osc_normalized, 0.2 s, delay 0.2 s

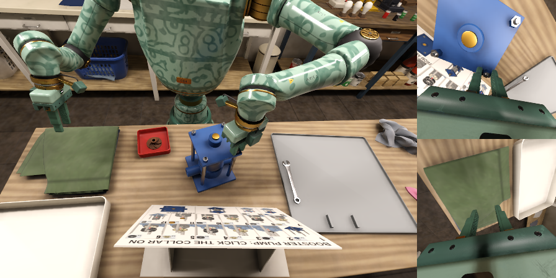R 445 -315 172, 34 -2 -94, 91 25 33, 38. L 444 226 191, 0 0 -100, -67 74 0, 21. Base. Camera 770 148 660, -59 -2 -81, -14 99 8

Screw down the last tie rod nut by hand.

[0.000, 0.000, 0.000, 0.000, 0.000, 0.000, 0.31, 0.000, 0.000, 0.000, 0.000, 0.000, 0.000, 0.62, 0.000, 0.000, 0.000]
